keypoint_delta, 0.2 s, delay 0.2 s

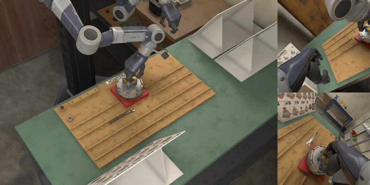R 23 1196 1089, -3 100 -2, -77 -4 -64, 6, tips 17 32 106, 18 62 107, 6 44 73, -10 40 66, -21 39 59. L 180 1101 1333, 0 100 0, -62 0 79, 24, tips 16 -20 106, 16 -74 108, 6 -44 74, -10 -40 66, -22 -39 59. Base. Camera 1303, 3 76 65, 100 -3 0

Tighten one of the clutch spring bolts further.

R496491504493499501511500497t500500500i499499500m500500501r500500501l501500501 L500500500497500504503500496t500500500i500500500m500500500r500500500l500500500 B500500500
